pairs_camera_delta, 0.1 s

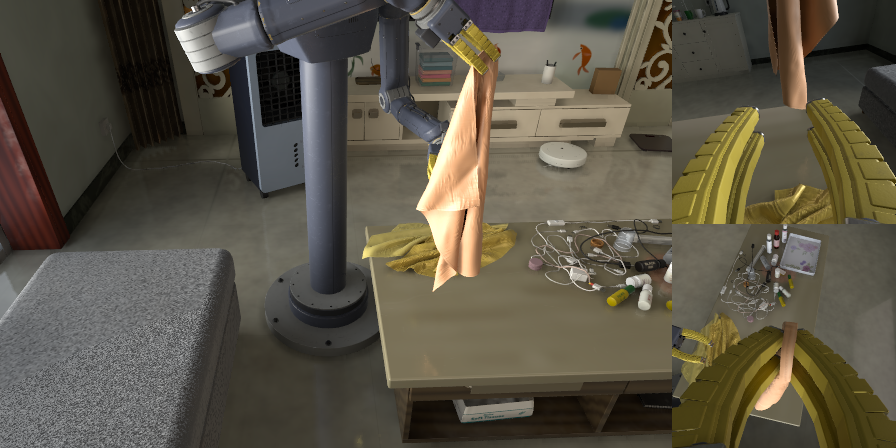R 280 -301 902, 76 45 47, 18 55 -82, 0. L 313 -117 1341, -4 67 -74, -100 -2 4, 45. Camera 1455, -1 -83 -56

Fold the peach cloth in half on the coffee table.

R: position x=+0 y=+1 z=+1 rotation rx=+0.0 ry=-3.7 rz=-2.5 | L: position x=+0 y=+0 z=+0 grip=-1
